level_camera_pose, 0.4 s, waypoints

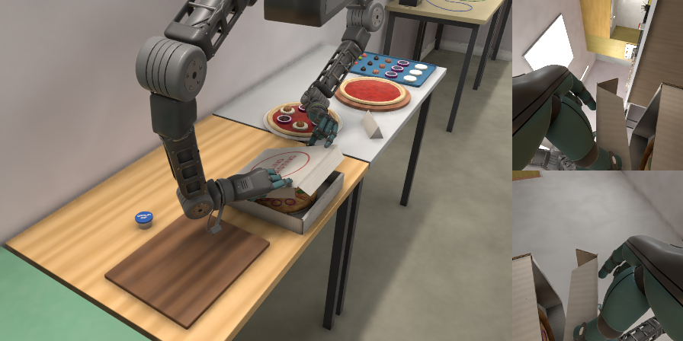R 179 693 1165, -40 48 -78, 51 -59 -62, 49, tips 18 3 124, 15 91 125, 6 43 74, -10 41 66. L 52 696 967, 55 47 69, -78 60 21, 47, tips 18 -3 125, 14 -87 126, 6 -44 72, -10 -41 63. Base. Camera 811, 0 55 83, 100 0 0
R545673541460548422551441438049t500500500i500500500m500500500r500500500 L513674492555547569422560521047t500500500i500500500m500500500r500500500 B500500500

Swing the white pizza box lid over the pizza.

R546678539455550426555450433035t496505501m500500501 L515679491549549572416550523026t498492501i501505500m500500495r500499495
